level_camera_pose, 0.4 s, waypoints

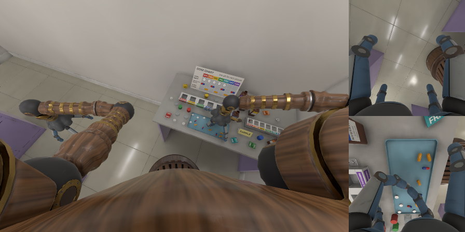R 295 796 330, 0 100 -1, -92 0 -40, 9, tips 0 -14 163, 132 0 168, 0 15 163, -137 0 166. L -681 769 286, 0 100 0, 67 0 74, 195, tips 0 110 179, 110 0 179, 0 -110 179, -110 0 179. Camera 840, 0 90 45, 100 0 0
R574699333500600499408500460009t500500500i500500500m500500500r500500500 L330692322500600500567500574195t500500500i500500500m500500500r500500500

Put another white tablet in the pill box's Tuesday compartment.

R594686330500600499400500503000t500502499m500498499r499500499
